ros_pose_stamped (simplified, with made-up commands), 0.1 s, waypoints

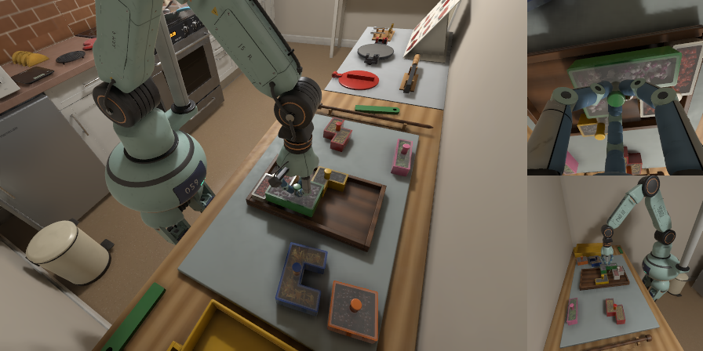R 454 38 107, 0 0 -100, -78 63 0, 11, tips 0 -12 146, 12 7 147, -12 7 146. Base. Camera 611 -338 609, -38 56 -74, 88 47 -10
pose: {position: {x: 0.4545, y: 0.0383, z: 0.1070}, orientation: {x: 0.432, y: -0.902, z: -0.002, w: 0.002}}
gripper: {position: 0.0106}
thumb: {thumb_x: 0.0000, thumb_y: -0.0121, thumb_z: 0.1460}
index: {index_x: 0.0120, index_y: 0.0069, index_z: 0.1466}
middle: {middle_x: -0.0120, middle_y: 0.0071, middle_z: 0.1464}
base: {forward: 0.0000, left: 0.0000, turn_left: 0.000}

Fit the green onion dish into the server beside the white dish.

pose: {position: {x: 0.4535, y: 0.0385, z: 0.1006}, orientation: {x: 0.427, y: -0.904, z: -0.001, w: 0.001}}
gripper: {position: 0.0000}
thumb: {thumb_x: 0.0000, thumb_y: 0.0050, thumb_z: 0.1359}
index: {index_x: -0.0130, index_y: -0.0054, index_z: 0.1296}
middle: {middle_x: 0.0129, middle_y: -0.0061, middle_z: 0.1294}
base: {forward: -0.0005, left: -0.0003, turn_left: 0.000}
